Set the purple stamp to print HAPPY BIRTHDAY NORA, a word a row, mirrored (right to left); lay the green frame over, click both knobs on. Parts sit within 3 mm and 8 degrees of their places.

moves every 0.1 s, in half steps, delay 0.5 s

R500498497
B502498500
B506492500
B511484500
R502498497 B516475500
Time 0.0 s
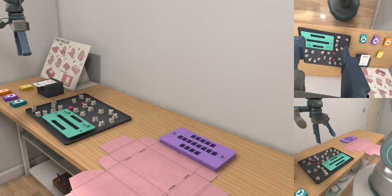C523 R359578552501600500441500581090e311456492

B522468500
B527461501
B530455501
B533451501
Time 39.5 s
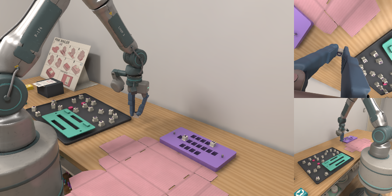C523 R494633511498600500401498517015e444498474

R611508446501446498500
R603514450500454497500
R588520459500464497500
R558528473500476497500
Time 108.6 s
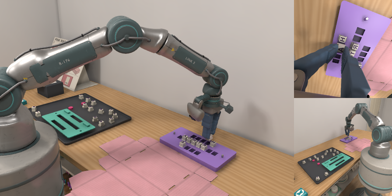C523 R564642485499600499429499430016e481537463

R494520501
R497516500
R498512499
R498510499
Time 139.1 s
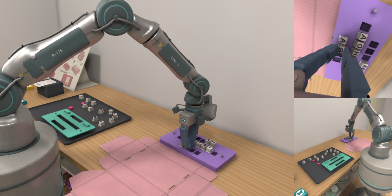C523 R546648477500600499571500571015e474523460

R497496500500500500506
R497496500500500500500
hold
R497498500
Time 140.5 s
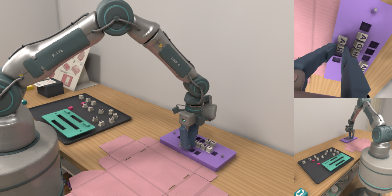C523 R546647477500600499571501571021e474523460

R384484565
R381490565
R382496564
R382498564
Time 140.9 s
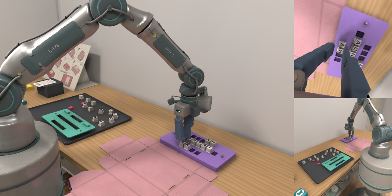C523 R537639483501600499571500571025e466513462

R382498564
R381498565
R382498566
R384500565
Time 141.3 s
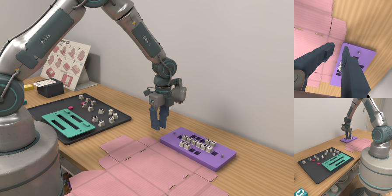C523 R512637497501600499571500571025e452502469

R384502565
R385508563
R397514557
R412522548
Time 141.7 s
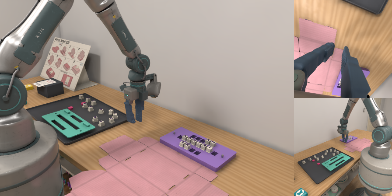C523 R487637511501600499571500571025e440497476

R440530533
R466532520
R487524508
R497514500
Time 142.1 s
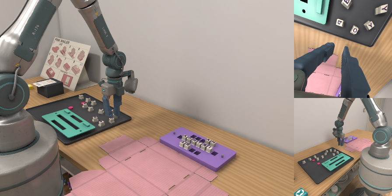C523 R463639524501600499571500571025e428495484

R500506497
R500502497502500501500
hold
hold
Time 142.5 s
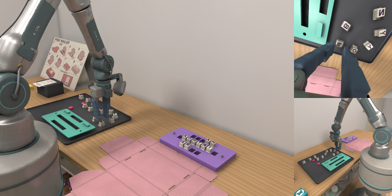C523 R454645529501600499571500571025e426498491

hold
hold
hold
R502498497
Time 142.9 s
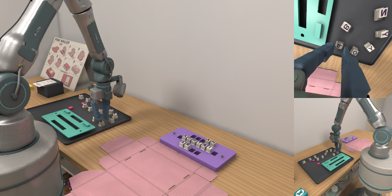C523 R454646529500600500571500571025e427498491

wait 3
R498508496
R496518495
R498520496
R498514499
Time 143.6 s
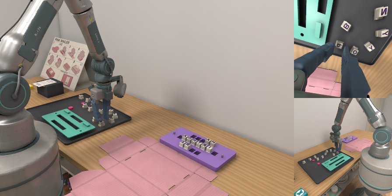C523 R454646529500600500571500571025e427498491

R500508497
R500506497
hold
R498500499
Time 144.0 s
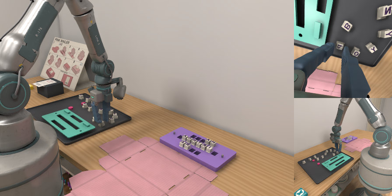C523 R454649529500600500571500571025e429500493

R498498499500502500475
hold
hold
hold
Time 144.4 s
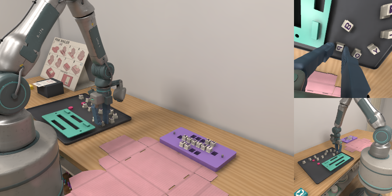C523 R454651529500600500571500571025e429501494

hold
hold
hold
hold
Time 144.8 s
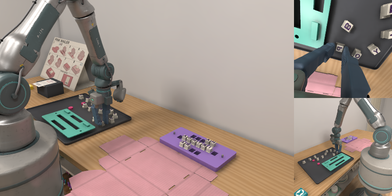C523 R454652529500600500571500570016e429502494

R501482498
R501464498500498500500
R509442494500488500500
R522430489500476500500
R552436478502460501500
R578452469502446501500
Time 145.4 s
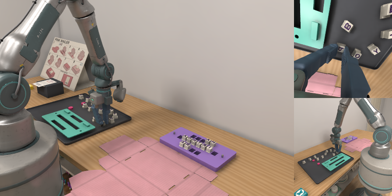C523 R454651529500600500571500570015e429501493

R587470466500436500500
R586482468501434498500
R581490469501432498500
R576494468500432500500
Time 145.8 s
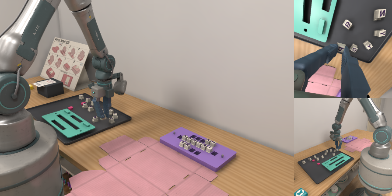C523 R458639527500600500562500579015e427494484

R572496470500432500500
R570498473501432498500
R567498474501432498500
R567496474501432498500
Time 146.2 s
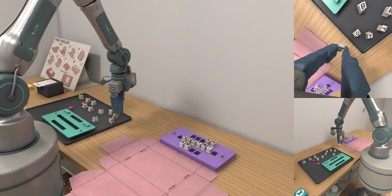C523 R476633521499600501519500598015e434495479

R567498474501432498500
R566498476501432498500
R566498476500432500500
R564498474500432500500
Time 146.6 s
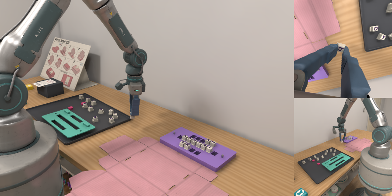C523 R492633515499600500469499595015e442498476

R566498473501432498500
R567496474501432498500
R567498474500432500500
R570498473498432499500
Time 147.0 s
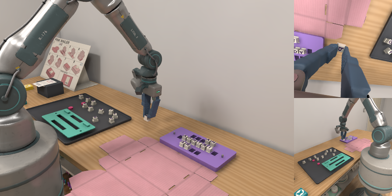C523 R507633509499600500426499568015e450503473

R574500471500432497500
R577500471501432498500
R581502469501432498500
R583506468501434498500
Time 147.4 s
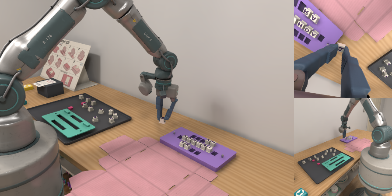C523 R522633504498600500403498523015e458508471

R583512468501440498500
R578520472500448497500
R557526479500460497500
R532528489500474497500
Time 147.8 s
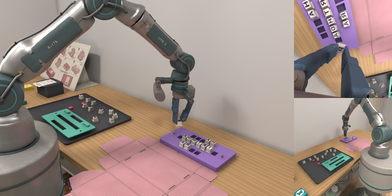C523 R539633497498600499404498473015e467517468

R512520496
R501512498
R497504500500500500500
hold
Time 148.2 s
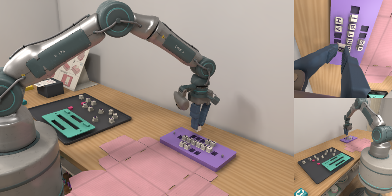C523 R556637491499600499424498436015e476530466

R497498500
hold
hold
hold
